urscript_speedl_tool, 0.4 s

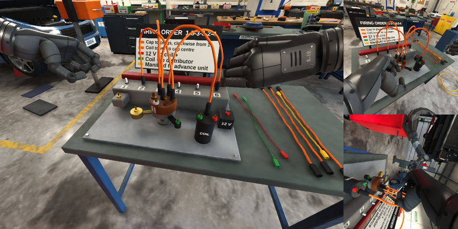R 133 144 294, -31 52 80, -93 0 -36, 7, tips 18 31 106, 18 63 108, 6 43 74, -10 40 66, -21 39 60. L -186 148 314, 66 71 -26, -37 1 -93, 8, tips 17 -30 106, 18 -63 108, 7 -43 74, -10 -40 66, -22 -39 60. Base. Head 0 30. Camera 446, 0 64 77, 100 0 0

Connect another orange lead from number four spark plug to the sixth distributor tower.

speedl(in_tool([-0.001, 0.004, 0.001, 0.00, 0.00, 0.00]), a=5) # right
rq_move(235) # right
set_thumb([0.000, 0.000, 0.000]) # right
set_index([0.000, 0.000, 0.000]) # right
set_middle([0.000, 0.000, 0.000]) # right
set_ring([0.000, 0.000, 0.000]) # right
set_little([0.000, 0.000, 0.000]) # right
speedl(in_tool([-0.004, 0.001, -0.002, 0.00, 0.00, 0.00]), a=5) # left
rq_move(234) # left
set_thumb([0.000, 0.000, 0.000]) # left
set_index([0.000, 0.000, 0.000]) # left
set_middle([0.000, 0.000, 0.000]) # left
set_ring([0.000, 0.000, 0.000]) # left
set_little([0.000, 0.000, 0.000]) # left
set_base([-0.003, -0.037, 0.026])
set_head([0.00, 0.00])
